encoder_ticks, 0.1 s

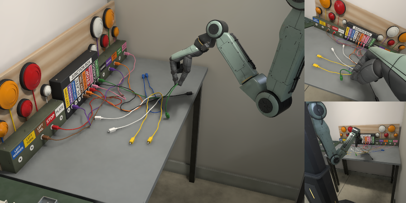R joints 30 0 129 26 -98 -10, 494 -98 177, 2 24 -97, 100 -8 0, 0, tips 19 50 149, 22 63 151, 8 54 76, -14 51 67. Torso joints 761. Base. Camera 141 1116 880, 31 -79 -54, -93 -35 -1
2385,2052,3516,2341,936,1940,0,19,50,149,22,63,151,8,54,76,-14,51,67,761,0,0,2048

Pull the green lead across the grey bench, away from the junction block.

2426,2046,3482,2359,958,1893,0,20,64,144,25,49,145,8,54,76,-13,51,67,761,0,0,2048
